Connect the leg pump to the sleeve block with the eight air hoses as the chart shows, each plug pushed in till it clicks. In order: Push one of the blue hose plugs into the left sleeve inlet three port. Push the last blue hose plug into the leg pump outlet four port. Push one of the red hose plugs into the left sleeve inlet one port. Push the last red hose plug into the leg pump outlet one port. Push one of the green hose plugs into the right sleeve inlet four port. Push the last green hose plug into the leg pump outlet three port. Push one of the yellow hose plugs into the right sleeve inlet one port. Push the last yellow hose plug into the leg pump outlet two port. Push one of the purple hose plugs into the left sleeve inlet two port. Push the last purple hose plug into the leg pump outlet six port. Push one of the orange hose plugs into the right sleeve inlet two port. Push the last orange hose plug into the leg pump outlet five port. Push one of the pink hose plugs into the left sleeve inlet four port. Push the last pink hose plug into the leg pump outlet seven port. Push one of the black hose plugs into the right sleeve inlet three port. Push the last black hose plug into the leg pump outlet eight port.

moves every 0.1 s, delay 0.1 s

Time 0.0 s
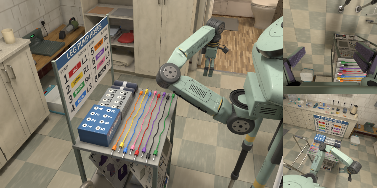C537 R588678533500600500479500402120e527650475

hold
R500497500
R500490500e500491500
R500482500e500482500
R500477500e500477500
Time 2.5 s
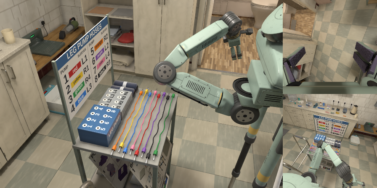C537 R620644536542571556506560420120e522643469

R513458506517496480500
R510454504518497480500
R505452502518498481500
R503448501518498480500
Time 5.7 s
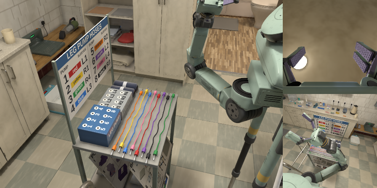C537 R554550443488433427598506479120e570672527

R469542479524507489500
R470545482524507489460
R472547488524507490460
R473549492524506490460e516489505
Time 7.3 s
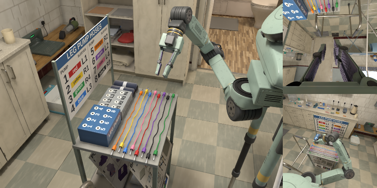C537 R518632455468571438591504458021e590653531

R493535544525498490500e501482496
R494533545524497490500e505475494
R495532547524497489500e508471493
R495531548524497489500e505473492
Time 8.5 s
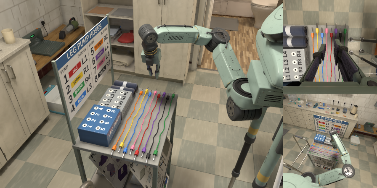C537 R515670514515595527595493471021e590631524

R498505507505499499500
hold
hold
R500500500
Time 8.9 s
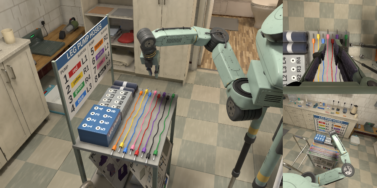C537 R514672517517593533596493471021e589630523

R500501500
R499505501501500499500
R497510502502500498500
R496517504502499496500
R495524505503499494500
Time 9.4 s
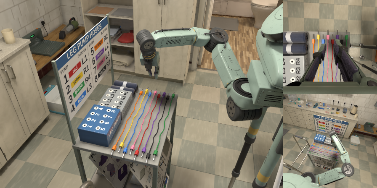C537 R514674518518592535595492471021e588631523

R493531507505499492500e481509499
R491536507506499491500e477510498
R492536508506499492500e477512498
R493534508505499492500e479506495
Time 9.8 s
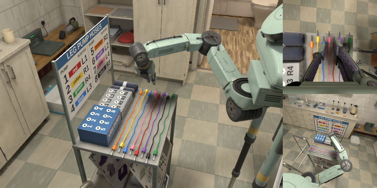C537 R511687521528587541594483472021e580635523

R493531507504499493500e480499491
R494523505504499494500e482500492
R496515504503499496500
R498509503
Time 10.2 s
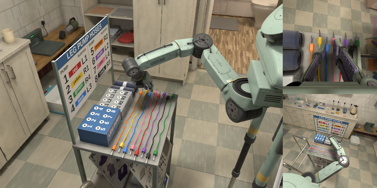C537 R508700524537580547592474471021e571637521

hold
R500501500500500500500
hold
hold
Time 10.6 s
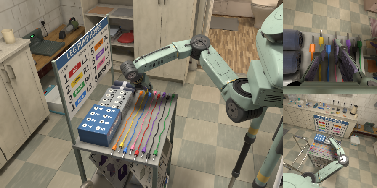C537 R508703524538579548592473471021e569638520

R501503500
R502507499
R502511499
R502512499
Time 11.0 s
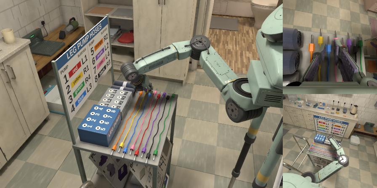C537 R508705524538579548592473472021e569639521

R502511500
R501509500
R501506500
R501504500
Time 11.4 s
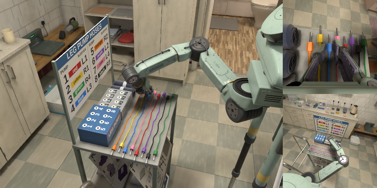C537 R509709524538579548592473471021e569642522

R500502500
hold
hold
R500500500500500500491
hold
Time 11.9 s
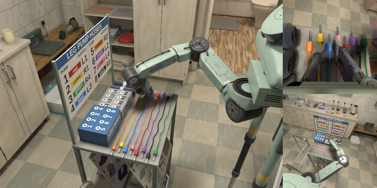C537 R509710524538579548592473471021e569642522

hold
hold
hold
hold
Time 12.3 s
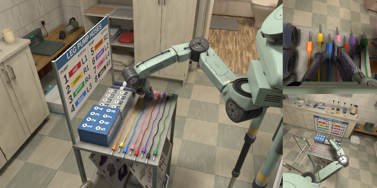C537 R509710524538579548592473471016e569642522

R500500500500500500495
hold
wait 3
R500496501499501501490
R501490502498502503500
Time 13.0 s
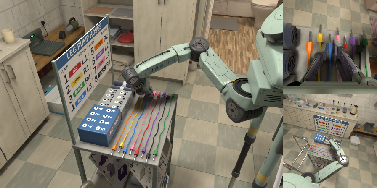C537 R509710524538579548592473471015e569642522

R501483503497504505500e513490502
R501477504495505507493e516487502
R499472505494507509493e519488503
R496469505493509511493e519490503
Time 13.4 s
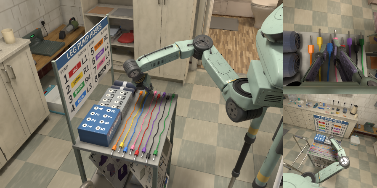C537 R509703525535584542592478468014e574639523

R493469504492510512500e517493502
R491470503492510513500e515495502
R490471502492510513500e512496502
R489472502491510513500e510496502
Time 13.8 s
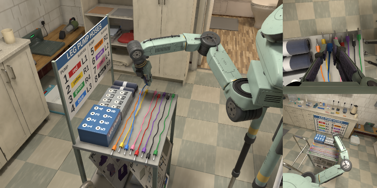C537 R506690527524593528590490457014e581635524

R488472502491510513500
R488473501491510513500
R489475501492510513500
R488478500492511514500
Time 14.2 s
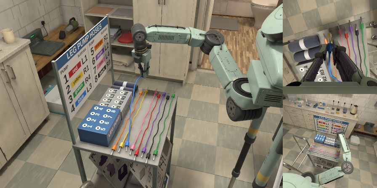C537 R501677527508599513583501444014e585634524

R488484497491511514500e511504504
R488491495491510513500e512505504
R487497492491510513500
R486502490491510513500
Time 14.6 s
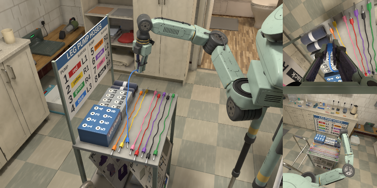C537 R496670527488599500572509431014e590636526

R486504490491510514500
R486505489491510514500
R487505489491510514500
R487505489491510514500
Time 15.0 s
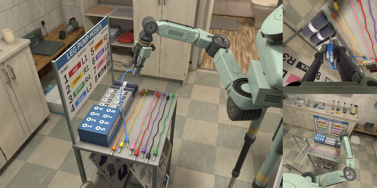C537 R490671522468594491558512419014e595643529

R487505489492510513500e515517506
R486506489491510513500e515516505
R486506488491510514500
R487506490491510514500
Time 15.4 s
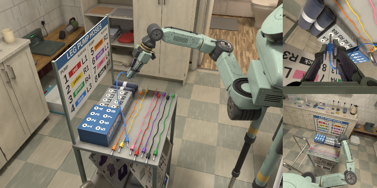C537 R484674517448584486542511410014e601650532

R485509490491510514500
R483512491492510513500
R480515491492510513500
R478516493493509511500
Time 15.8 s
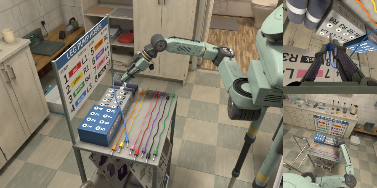C537 R477677513430570486526506404014e606660533

R475516495494507509500e492517501
R472514495496505507500e484512500
R473510496498503504500e479506499
R476506497499501502500e481503499
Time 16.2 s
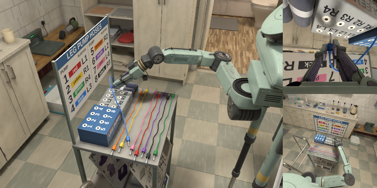C537 R466684510420558488514500401014e602668534

R483503498
R489501498
R495501499
R498500500
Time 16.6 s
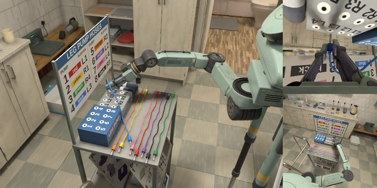C537 R458686509418557488514500401014e595668533

hold
hold
R501502500502500501500
R502505499504500501500
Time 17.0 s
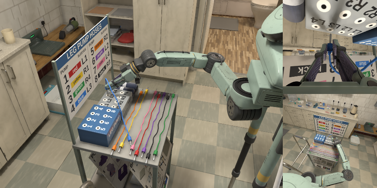C537 R458686509418557489514500401014e595668533

R502508499504500501500
R501509500503500500500
R501507500502500496500
R500505500502501491500
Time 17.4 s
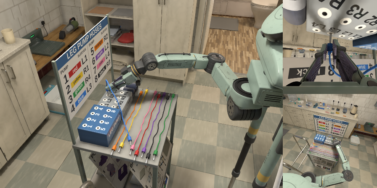C537 R458689509418556492514505401014e596669534

R499503500502501486500e482473496
R500501500502501483500
R500499500503501482500
R500500500503501481500
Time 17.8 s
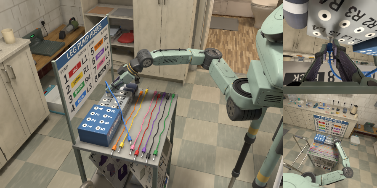C537 R458690509429570494514505401014e589660532

R500501501503501482500
R500501501503502482500
R499502500504502482500
R499503500504501483500e470483483
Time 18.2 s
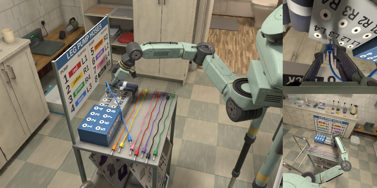C537 R458689509450587497514505401014e576651527

R499506500503501487500
R500510501501501491500
R500513501
R500516501
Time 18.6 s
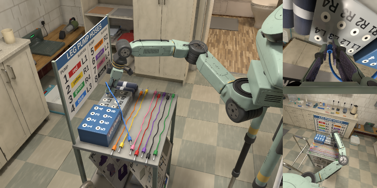C537 R457690509467594501513505401014e566646522

R500519501
R500520501e498503500
Re499502500
hold
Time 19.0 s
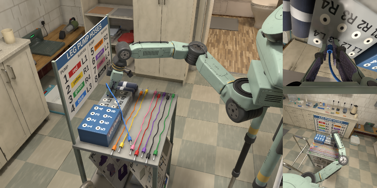C537 R458694509467595501513505401014e566647522

hold
hold
R499506500
R499502500500500498510
R500501500500500499508
